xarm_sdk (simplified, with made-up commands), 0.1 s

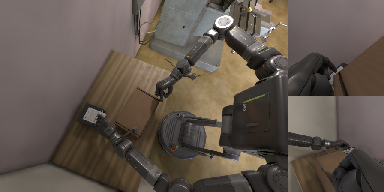R 427 -9 173, -11 73 -67, 83 44 35, 0, tips 21 44 81, 17 47 124, 6 44 74, -10 41 66, -22 38 59. L 715 190 86, 58 -28 -77, -69 33 -64, 31, tips 15 -15 124, 15 -78 125, 6 -44 74, -10 -40 66, -22 -39 60. Base. Camera 520 256 869, 1 -34 -94, -95 -30 10
right.set_servo_cartesian([426.7, -9.3, 173.3, 152.4, -40.8, 136.8])
right.set_gripper_position(0)
right.move_thumb(21.2, 44.0, 80.5)
right.move_index(17.5, 47.0, 124.3)
right.move_middle(6.0, 43.6, 74.2)
right.move_ring(-10.0, 40.5, 65.8)
right.move_little(-22.3, 38.3, 59.3)
left.set_servo_cartesian([715.2, 190.3, 86.2, -139.9, -0.1, -115.9])
left.set_gripper_position(271)
left.move_thumb(14.8, -15.2, 124.1)
left.move_index(15.3, -78.0, 125.0)
left.move_middle(6.1, -43.7, 74.4)
left.move_ring(-10.0, -39.9, 65.7)
left.move_little(-21.6, -38.9, 59.5)
base.move(0.0, 0.0, 0.0)

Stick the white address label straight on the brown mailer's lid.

right.set_servo_cartesian([426.4, -9.1, 173.5, 152.3, -40.8, 136.9])
right.move_thumb(21.1, 44.0, 80.5)
right.move_index(17.4, 48.4, 125.1)
right.move_middle(6.6, 43.7, 74.9)
right.move_ring(-10.0, 40.5, 65.7)
right.move_little(-22.3, 38.3, 59.2)
left.set_servo_cartesian([714.3, 190.3, 86.4, -140.0, -0.1, -115.9])
left.set_gripper_position(272)
left.move_thumb(14.9, -15.3, 124.2)
left.move_index(15.3, -77.5, 125.2)
left.move_middle(6.1, -43.7, 74.0)
left.move_ring(-10.0, -39.9, 65.8)
left.move_little(-21.5, -38.9, 59.9)
